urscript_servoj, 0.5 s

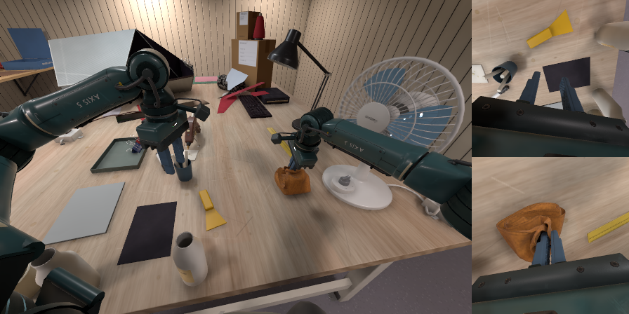R joints 86 7 -86 59 -103 75 -63, 617 6 821, 27 13 -95, 86 41 30, 5. L joints 90 65 -67 118 -79 110 -31, 377 286 940, 0 0 -100, -100 -8 0, 36. Torso joints 260. Base. Head 20 36. Camera 112 30 1204, 76 28 -59, 34 -94 0
servoj([1.5032, 0.1153, -1.4998, 1.0235, -1.7979, 1.3155, -1.0931]) # right
rq_move(244) # right
servoj([1.5673, 1.1370, -1.1714, 2.0517, -1.3798, 1.9193, -0.5431]) # left
rq_move(171) # left
set_torso([0.260])
set_base([0.000, 0.000, 0.0000])
set_head([0.3497, 0.6269])

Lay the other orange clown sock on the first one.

servoj([1.4750, 0.1077, -1.5100, 1.0051, -1.8376, 1.2390, -1.0829]) # right
rq_move(241) # right
set_base([0.000, 0.000, -0.0001])
